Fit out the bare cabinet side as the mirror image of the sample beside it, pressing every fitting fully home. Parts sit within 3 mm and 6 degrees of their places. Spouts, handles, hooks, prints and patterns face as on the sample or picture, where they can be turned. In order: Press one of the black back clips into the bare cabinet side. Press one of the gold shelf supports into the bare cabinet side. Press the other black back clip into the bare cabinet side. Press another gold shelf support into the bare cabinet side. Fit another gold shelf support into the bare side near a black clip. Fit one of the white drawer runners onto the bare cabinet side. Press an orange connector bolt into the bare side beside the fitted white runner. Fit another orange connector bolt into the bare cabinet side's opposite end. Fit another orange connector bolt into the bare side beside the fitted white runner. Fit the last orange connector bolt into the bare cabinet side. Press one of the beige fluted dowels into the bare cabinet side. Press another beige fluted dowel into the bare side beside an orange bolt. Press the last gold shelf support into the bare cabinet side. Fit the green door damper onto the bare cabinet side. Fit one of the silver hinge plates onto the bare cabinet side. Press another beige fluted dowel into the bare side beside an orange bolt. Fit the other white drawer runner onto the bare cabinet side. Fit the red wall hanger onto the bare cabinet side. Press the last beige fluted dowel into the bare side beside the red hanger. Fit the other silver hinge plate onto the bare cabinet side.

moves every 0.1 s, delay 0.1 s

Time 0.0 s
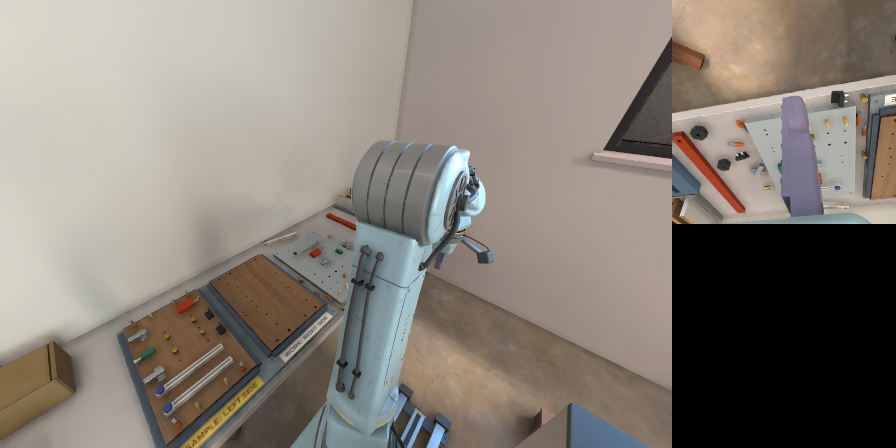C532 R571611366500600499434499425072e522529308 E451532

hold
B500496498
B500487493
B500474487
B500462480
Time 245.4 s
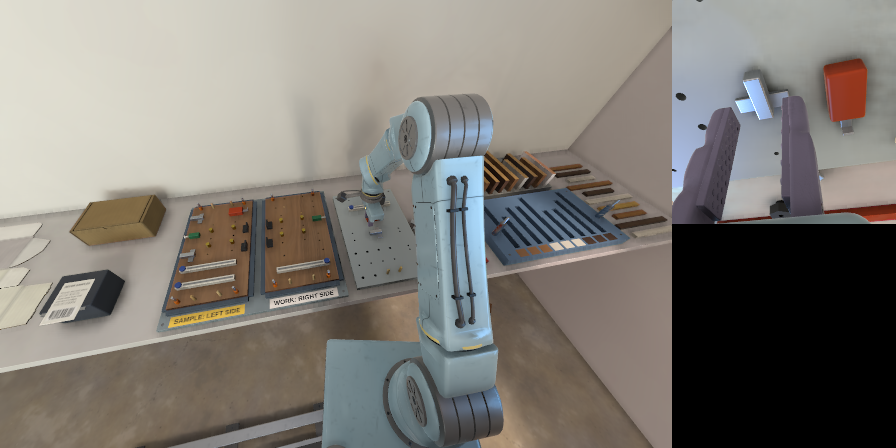C549 R534654383500600500480501598027e542544326 E502549

R514506496
R505504499
hold
R500500500
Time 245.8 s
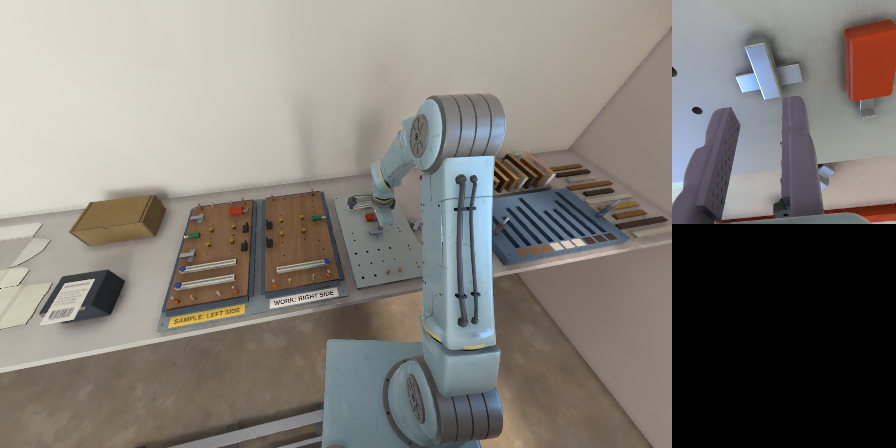C549 R538656382500600499480501598027e544544326 E502549

hold
R500501500500500500492
R503508499
R505515498499501500500
R505519498
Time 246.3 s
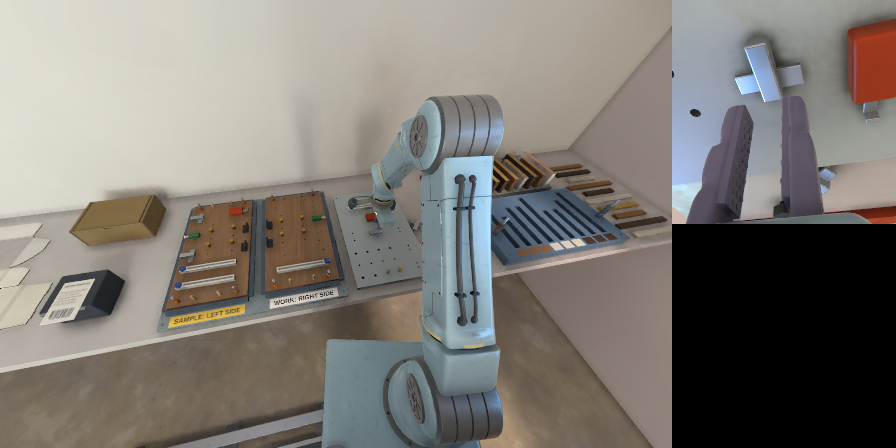C549 R540660381500600499481501598019e544546328 E502549

R503520499
R502515498
R501510498
R500505498
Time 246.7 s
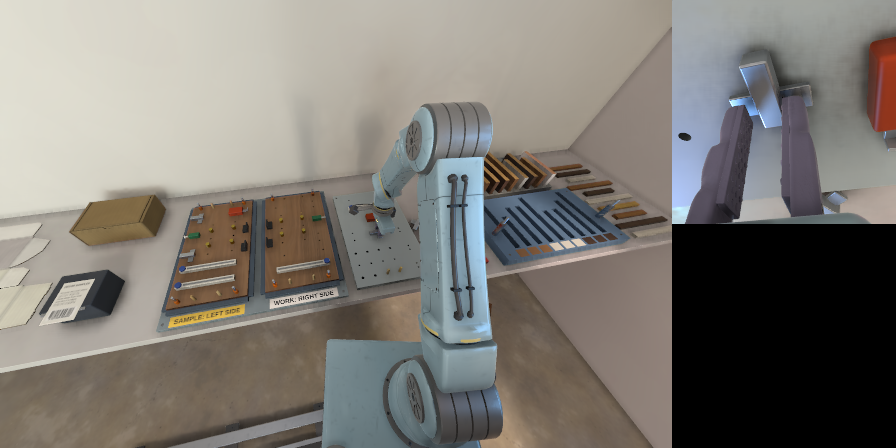C549 R540666380500600499481501598019e544549331 E502549

hold
hold
R500500500500500500480
hold
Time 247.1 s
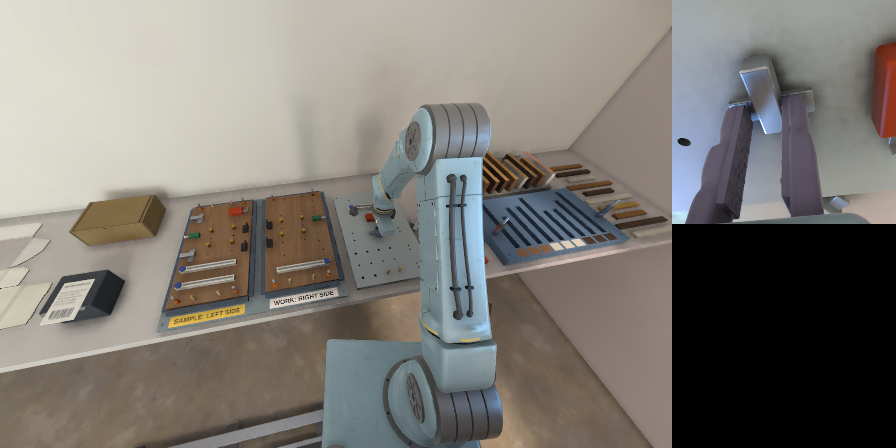C549 R540666380500600499481501598017e544549331 E502549

hold
hold
R500500500
hold
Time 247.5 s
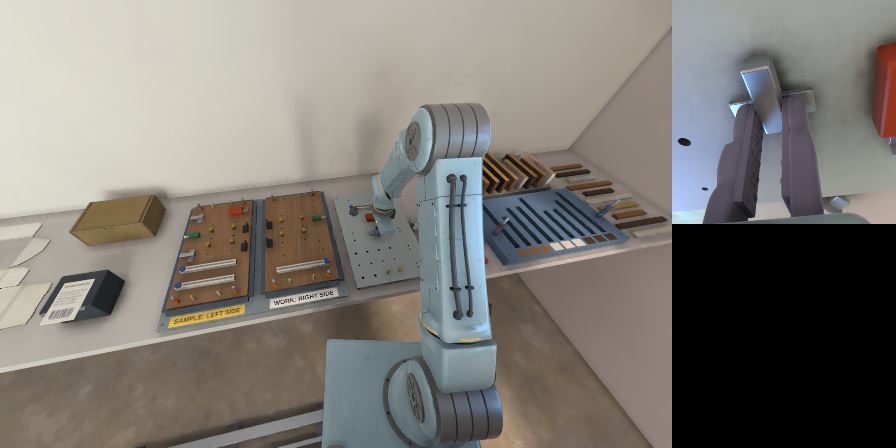C549 R540666380500600499481501598012e544549331 E502549

hold
hold
R500492500
R499484500500498500500
R497481499500488500500
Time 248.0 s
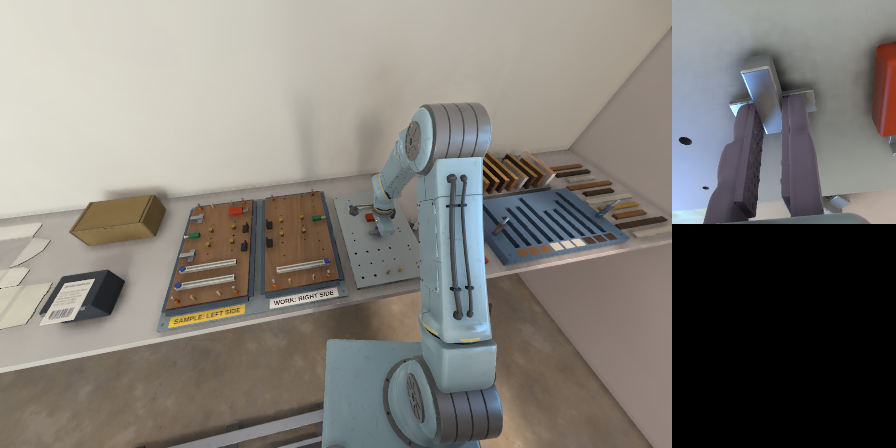C549 R540663380500600499480501598012e544547330 E502549

R493484499500477500500
R487486498500469500500
R482489497500464500500
R479492496500461500500
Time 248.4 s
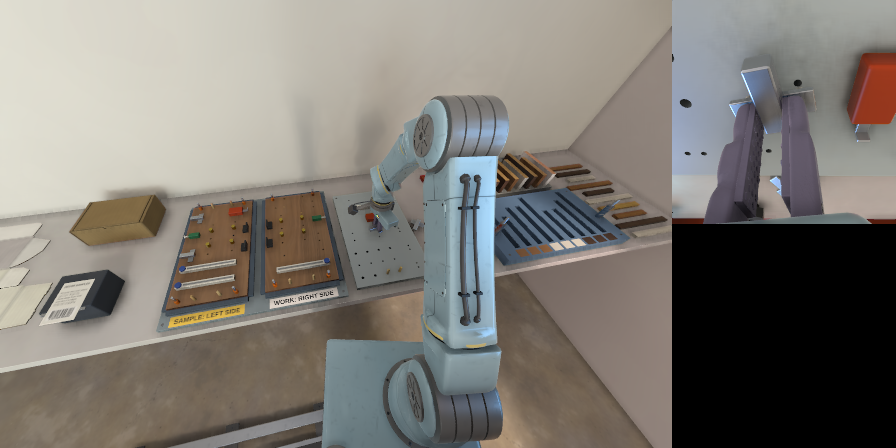C549 R536657380500600499446501584012e546544326 E502549

R478493496500461500500
R476495496500462500500e504499499
R476497496500461500500
R477498495500461500500
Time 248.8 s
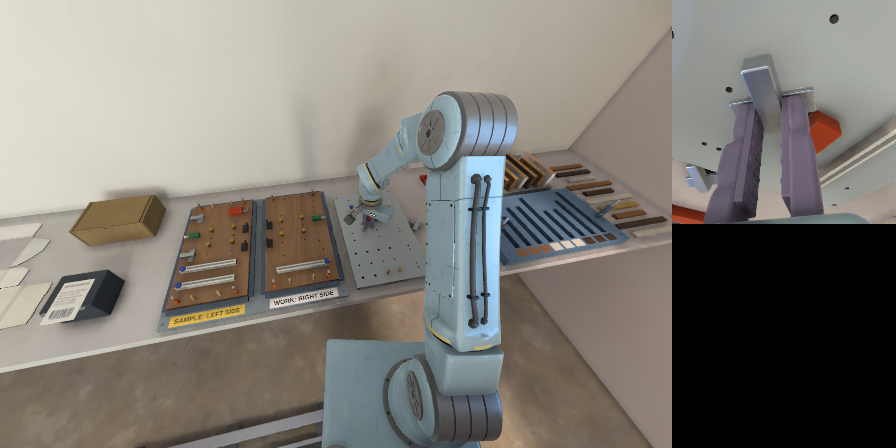C549 R526654378501600499408501540012e547543326 E502549

R476498495500461500500
R476499495500461500500
R476499496500461500500
R476500496500462500500
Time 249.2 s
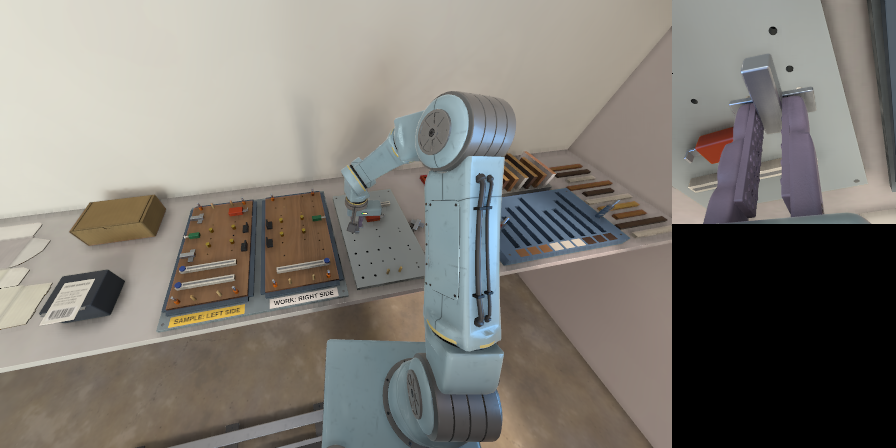C549 R516653376501600499402500481012e546544327 E502549

R475501496500461500500
R476501495500461501500
R476501495500461501500
R476502496500461500500
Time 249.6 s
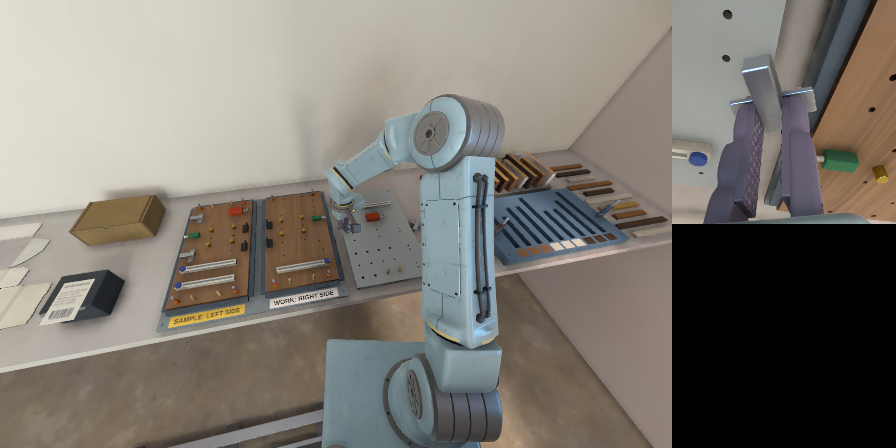C549 R505654374500600499429500430012e545547329 E502549

R475503496500461500500
R476503495500461500500e498511510
R477504495500462500500
R480506497500465500500
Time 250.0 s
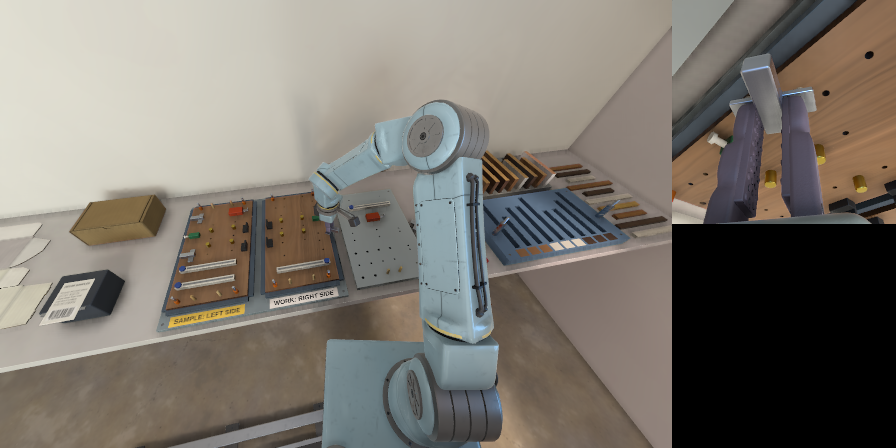C549 R495655372500600499481499402012e544551334 E502549

R483507497500470500500
R490506498500481500500
R496504499500491501500
R499502500
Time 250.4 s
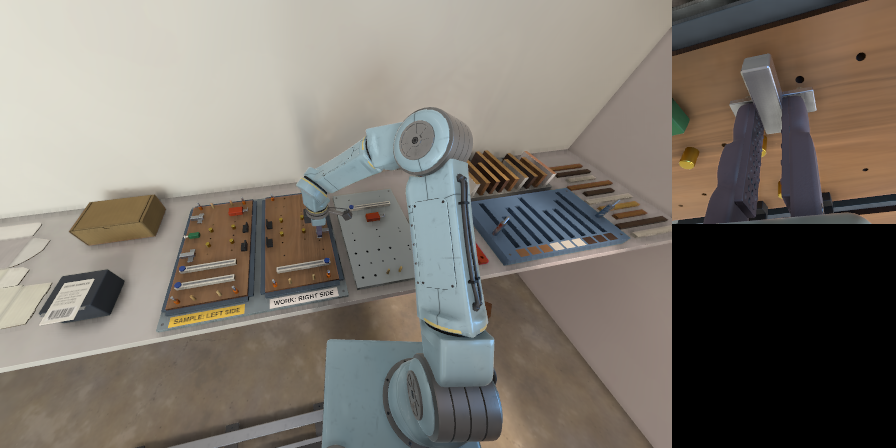C549 R489657371500600499518499402012e542554336 E502549

hold
hold
R500500500
R500500500500500499500
R500502500500499499500
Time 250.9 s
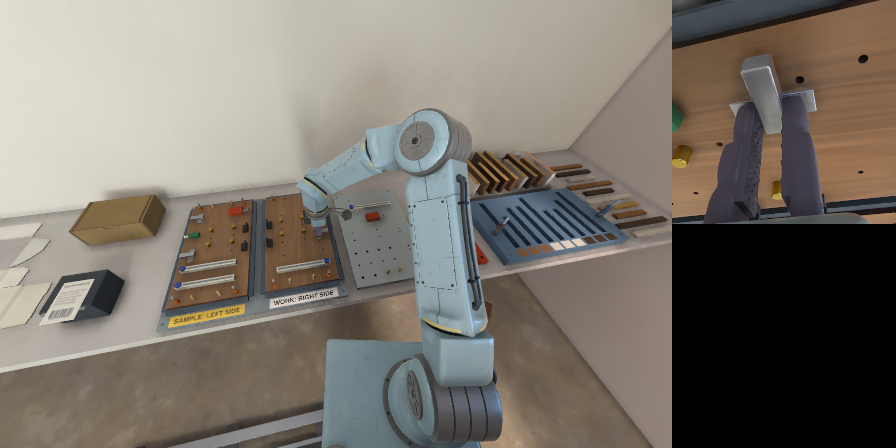C549 R488658371499600499519499402012e542555336 E502549

R500504500501499499500
R500504500
R500503499
R500503500
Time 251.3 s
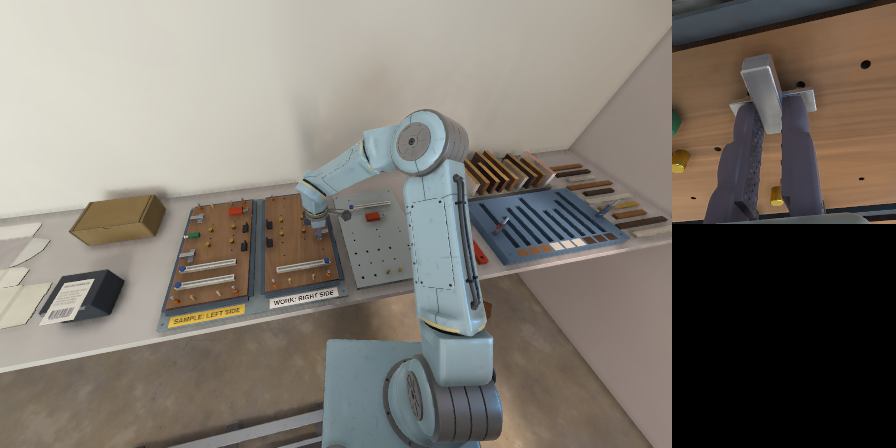C549 R489659371501600500520500402012e541555337 E502549

R500504500
R500504500
R500505500
hold
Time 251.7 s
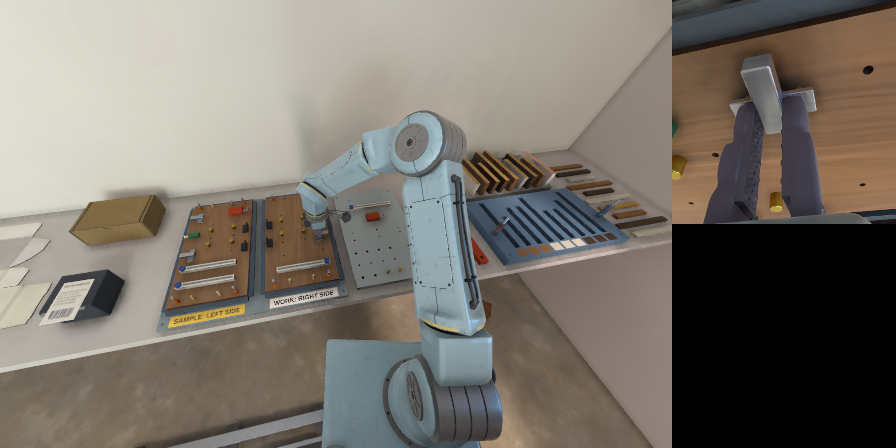C549 R489661371501600500520500402012e541556338 E502549

hold
hold
hold
R500504500
R501508499499500500500
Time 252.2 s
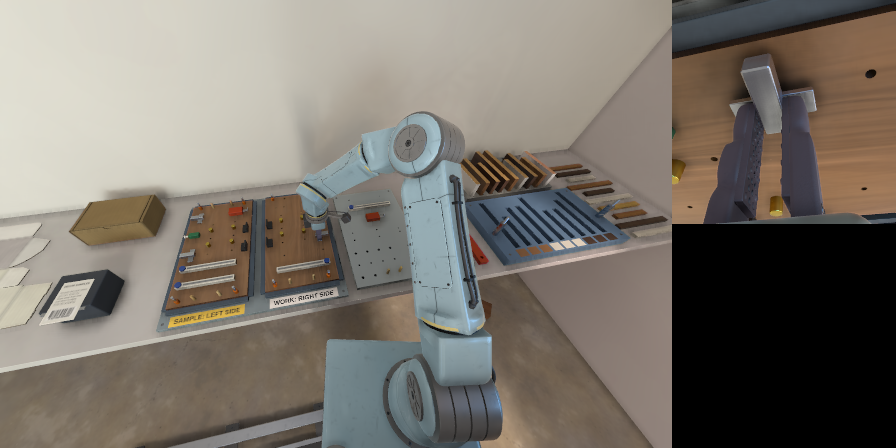C549 R488662371501600500520500402012e540557338 E502549

R501511499
R502515499498500499500
R502519498
R502521498497500499500
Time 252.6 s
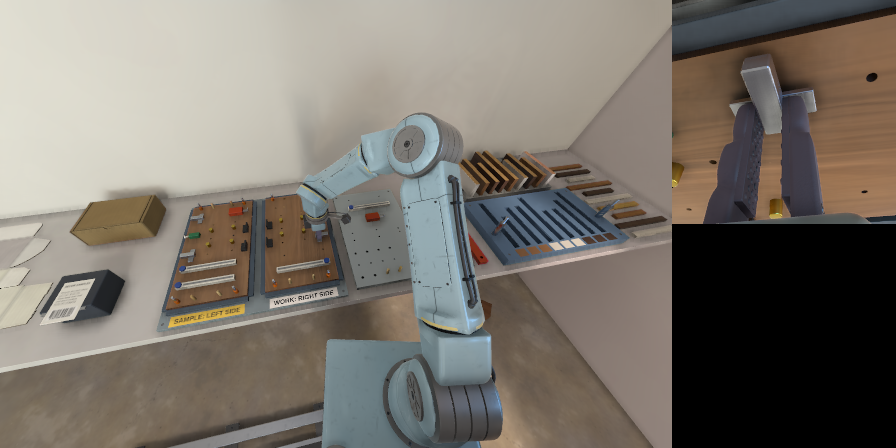C549 R488663371501600500520499402012e540558339 E502549

hold
hold
R501511499499500499500
R500502500500500500500
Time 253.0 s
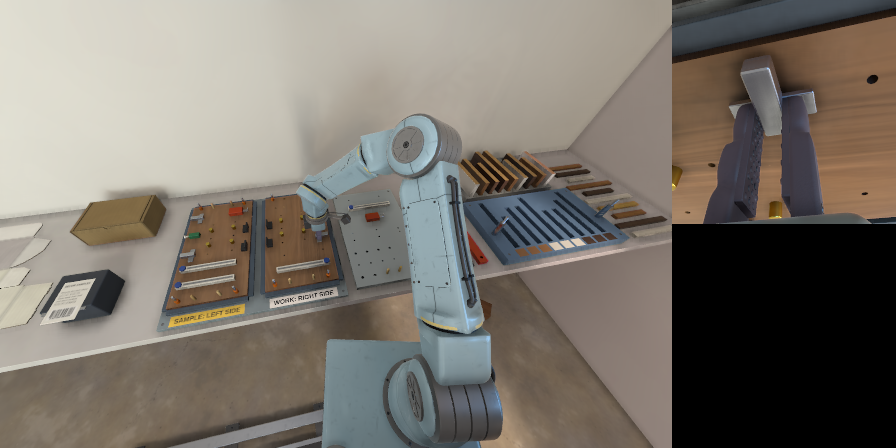C549 R488663371501600499520499402012e540557339 E502549

R500500500
R500500500500500500510
R500500500500500500506
hold
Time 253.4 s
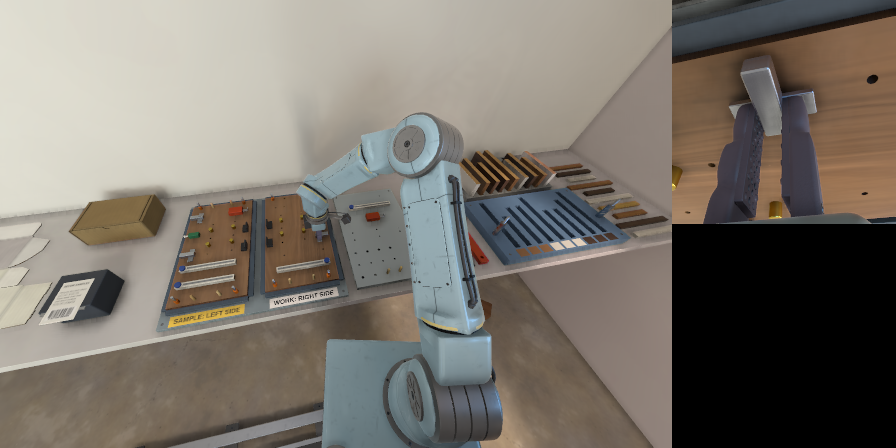C549 R489663371501600499520499402018e540557338 E502549

hold
hold
hold
R500495500
R503488498
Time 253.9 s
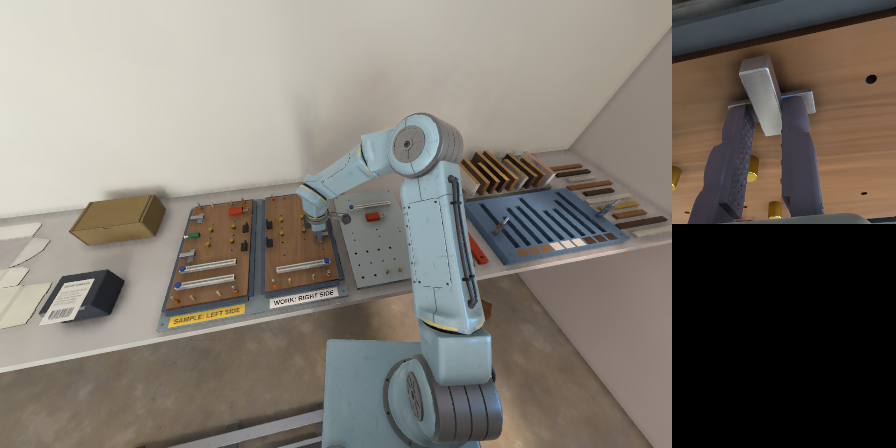C549 R489662370501600499520499402019e541557338 E502549

R513480492500500502500
R526478484499500504503
R542482476499500506500e544475477
R552488469499500507500e551476473
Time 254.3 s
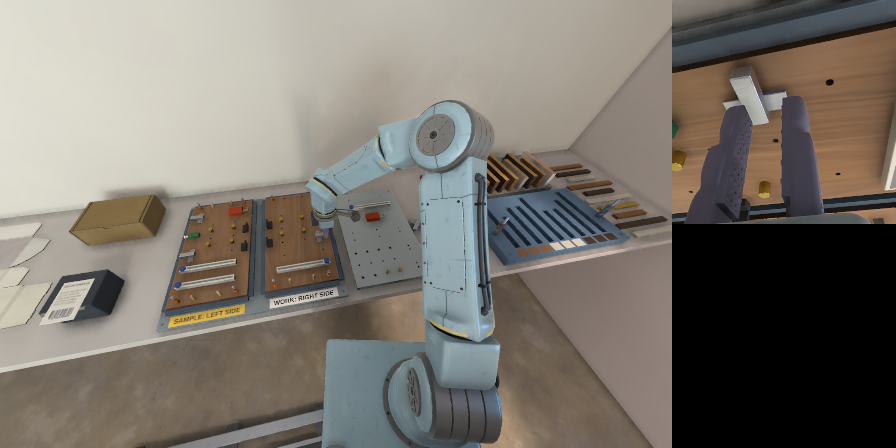C549 R500654364495600499520500402022e553548330 E502549

R556493467498500507500e551480471
R555497467498500507500e546482468
R556501467498500507500e536482465
R558503466498501507500e530483464
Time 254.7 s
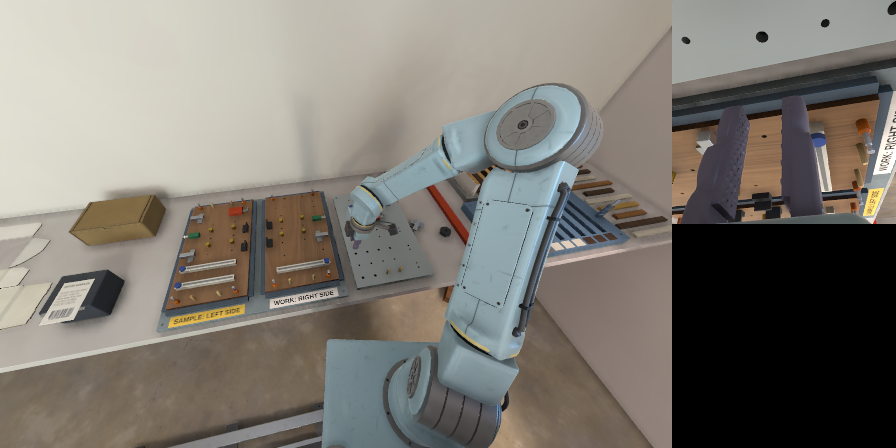C549 R524652350484599497520500402022e572539316 E502549

R553506469498501506500e534491470
R547508472498500506500e539500477
R534509480e531504485
R520508489499500502500e518505494
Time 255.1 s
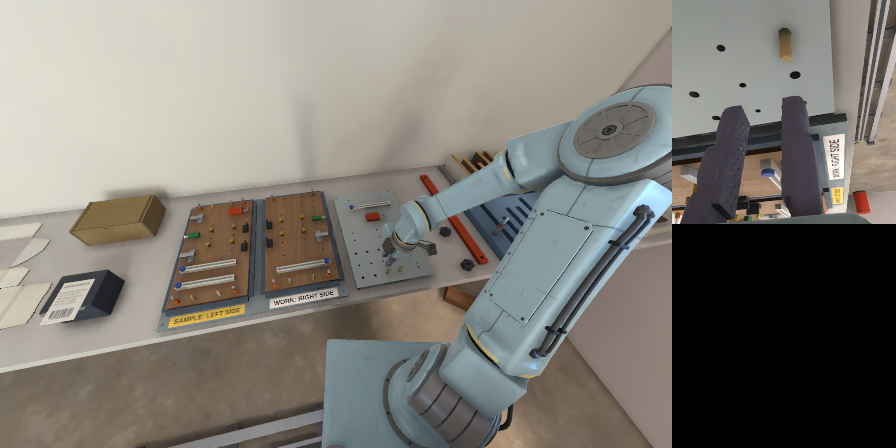C549 R544654338476597495519500402021e586537305 E502549

R508505496e508503499
hold
hold
hold
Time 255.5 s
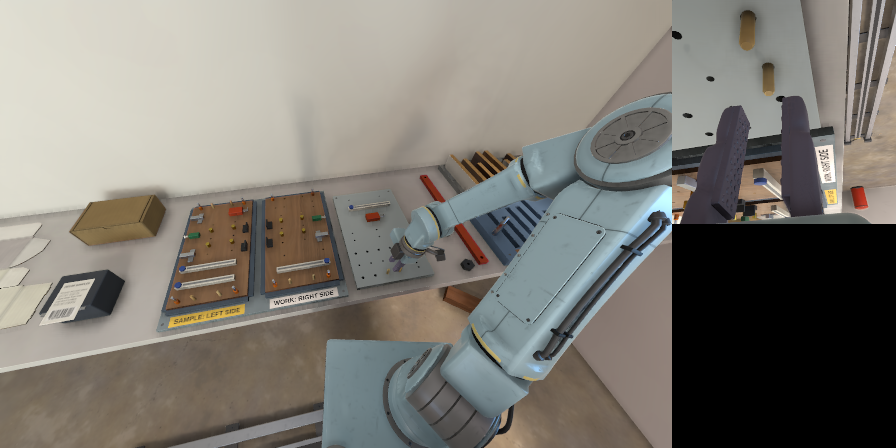C549 R546656337475597494519499402022e589538305 E502549

R496507501500500500492
R492514503
R491517503500500501500
R494517501
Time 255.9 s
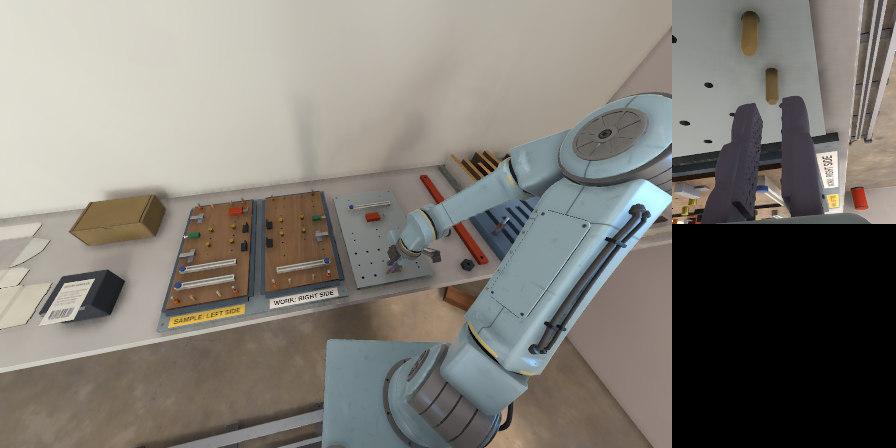C549 R544661337474596494519499402014e587541311 E502549

R497514501
R498510502
hold
hold
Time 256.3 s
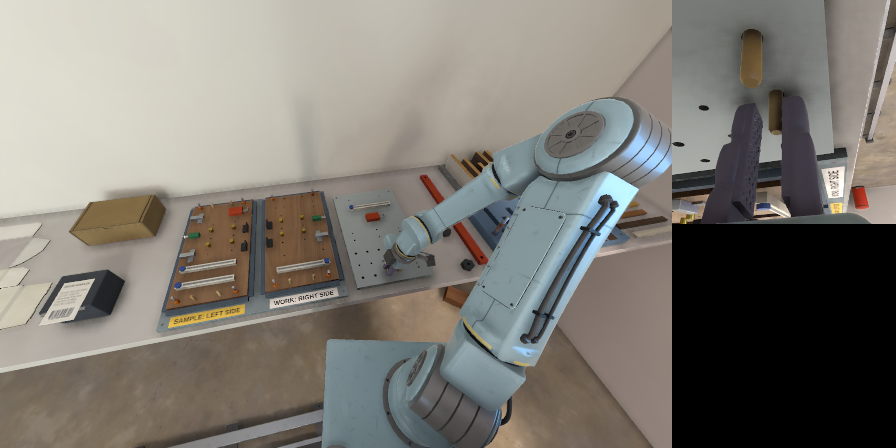C549 R543665338474596494519499402014e585543316 E502549

R500500500
R500500500500500500486
hold
hold
hold
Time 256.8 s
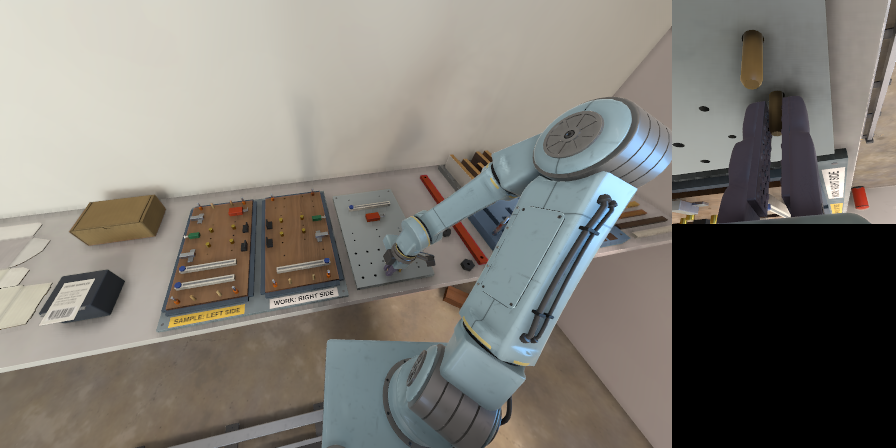C549 R543665338474596494519499402007e585543316 E502549

hold
hold
hold
hold
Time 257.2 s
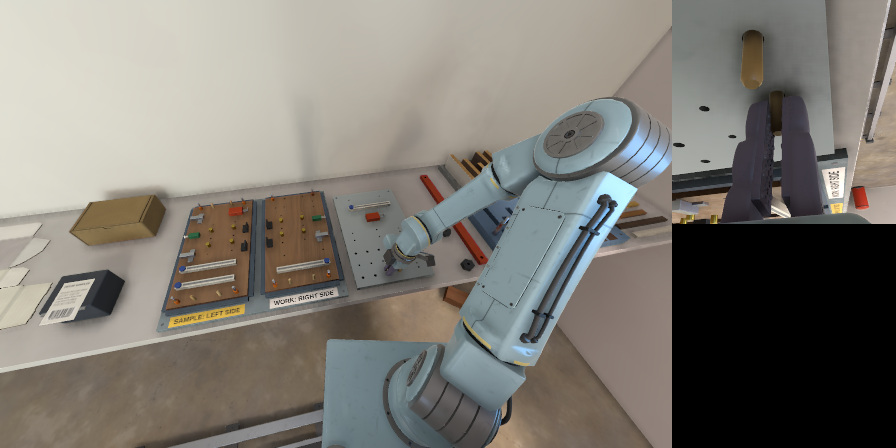C549 R543665338474596494519499402006e585543316 E502549

R500493500
R499485502
R493481508500504499500
R484481518500508499500
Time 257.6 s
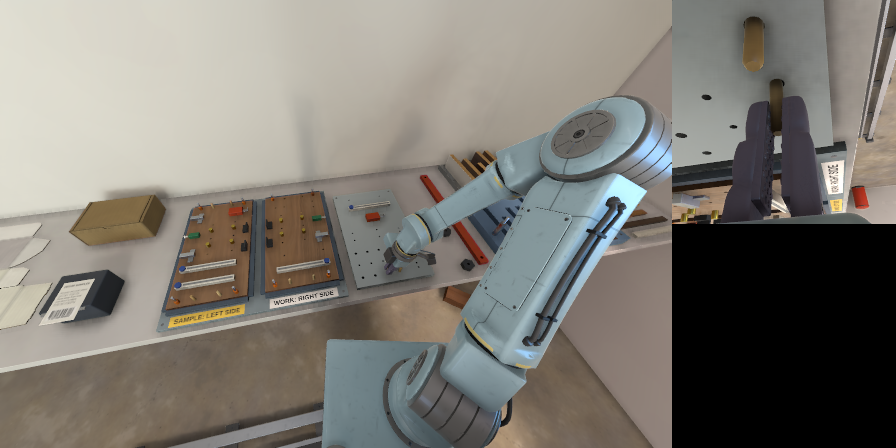C549 R542661339474596495518499402006e585540312 E502549

R472484531500512499500
R464487542500515499500
R459491547500516499500
R457493548500517499500
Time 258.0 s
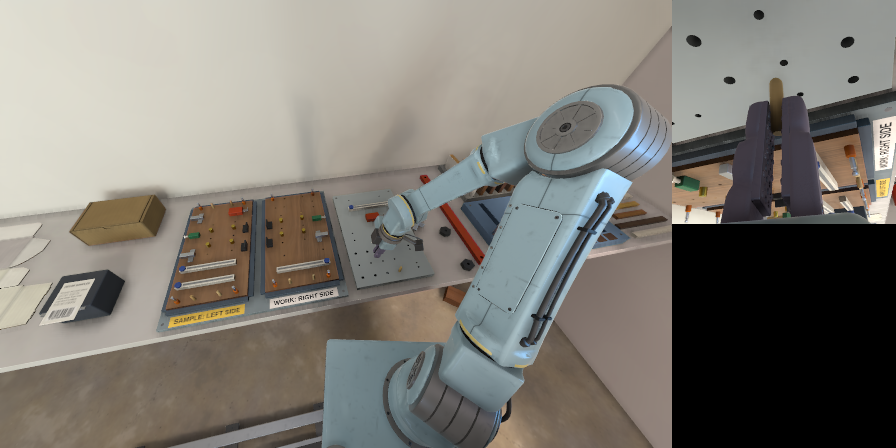C549 R529654353476597499499499400006e573540317 E502549

R457495548500517499500
R457497549501516499500
R458498548501516500500
R458499548501517500500
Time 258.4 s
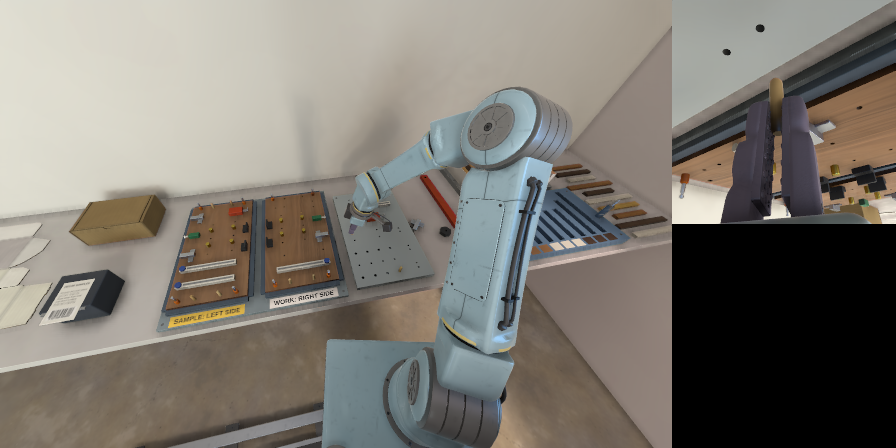C549 R511653374478597505474499403006e557546328 E502549

R458500548501517500500
R458500548501516500500
R459501548501516501500
R459502548501516501500
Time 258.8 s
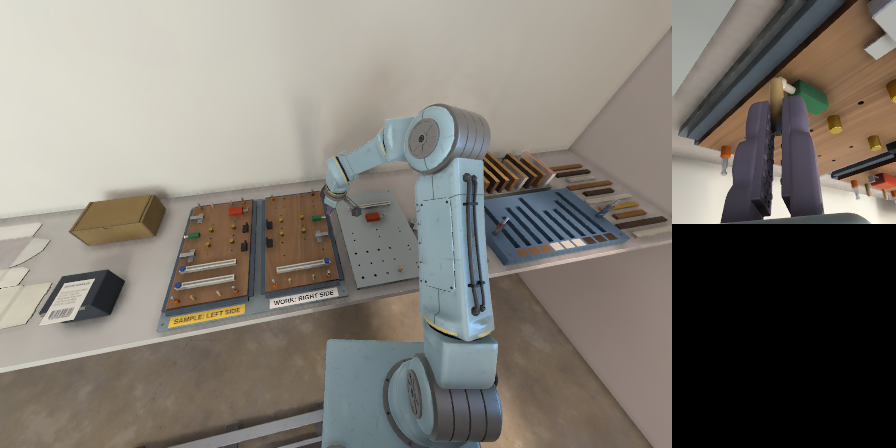C549 R492653395480597510451499413006e540556337 E502549

R459503547501516501500
R461504545501515501500
R465506541501514501500
R469508537501513501500
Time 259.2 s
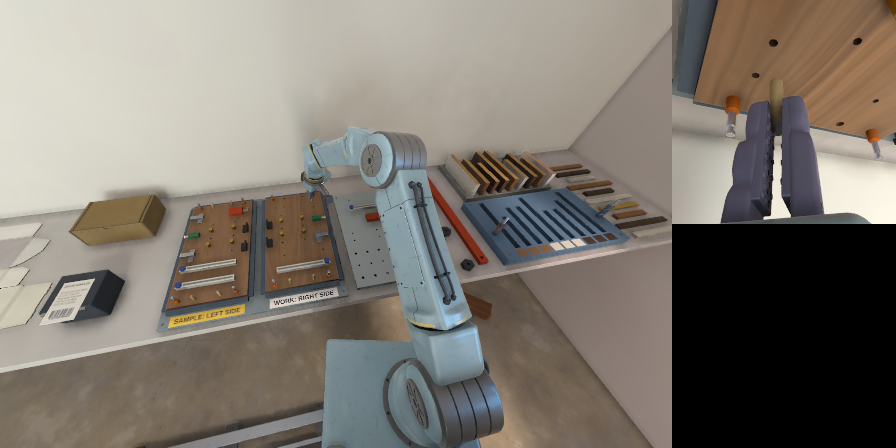C549 R475654415482597515432499426006e523573345 E502549

R479508525501509501500
R491506513
R499502504501501500500
hold
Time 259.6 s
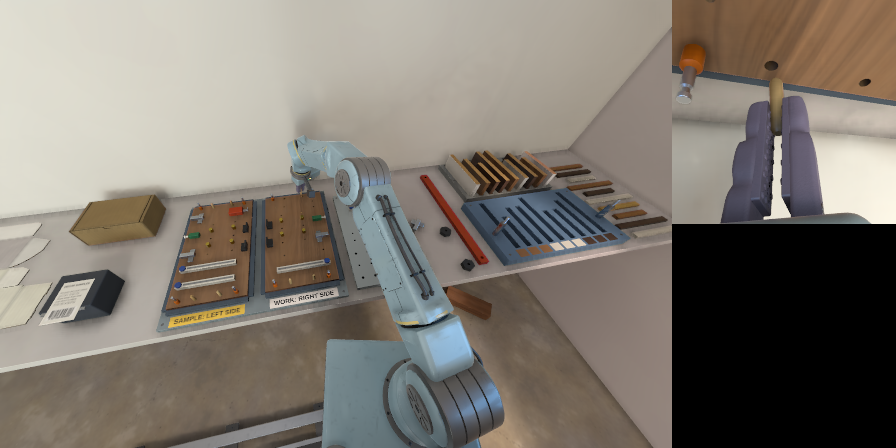C549 R467657424483597519425499434006e516582347 E502549

R500501500
hold
hold
R501503500
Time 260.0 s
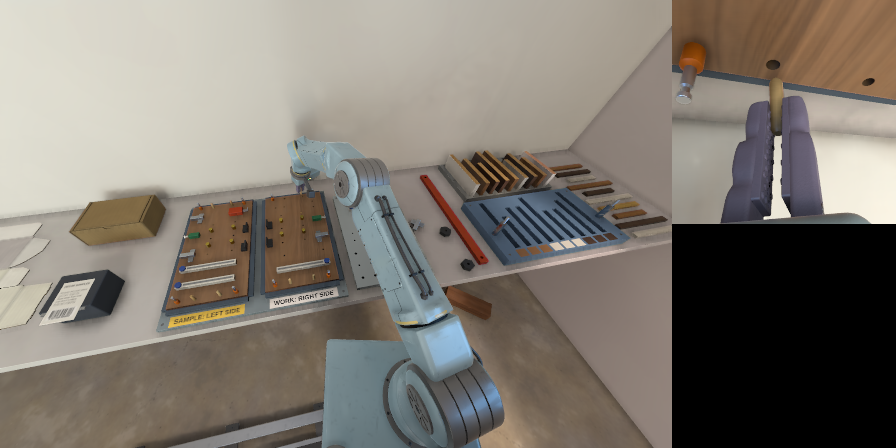C549 R467657424483597519425499434006e516583347 E502549

R502506499
R502507499
R501504500
R500503500
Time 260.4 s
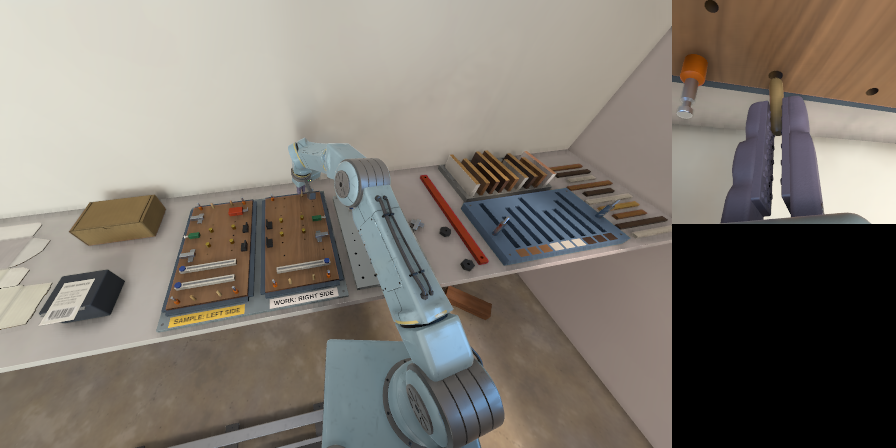C549 R467659423483597519425499434006e517583348 E502549

R500503500500500499500
R500505500
R500506500
R500508500499500500500
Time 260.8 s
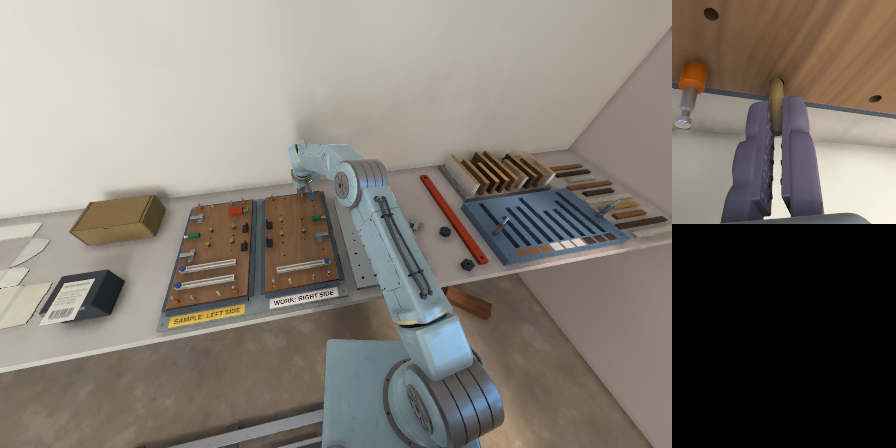C549 R467661423484597519425500434006e516584348 E502549

R500512500
R500513499
hold
hold
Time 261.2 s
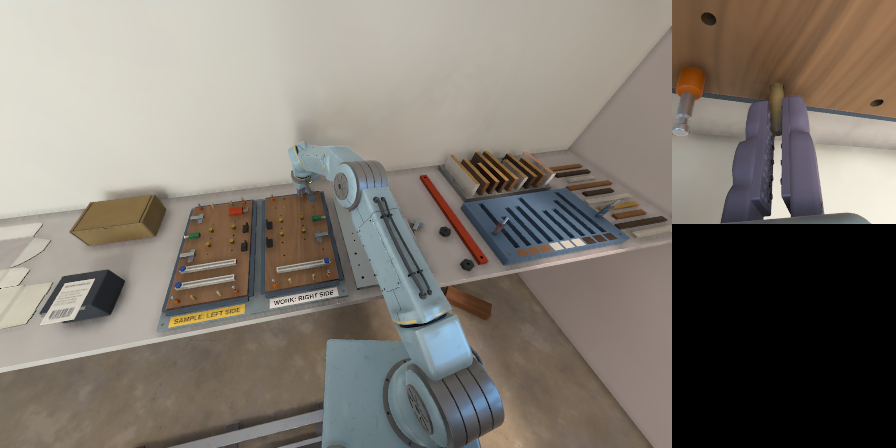C549 R467662424483597519425500434006e516584348 E502549

R500506500
R501501500500500500510
R501500500500500500507
hold
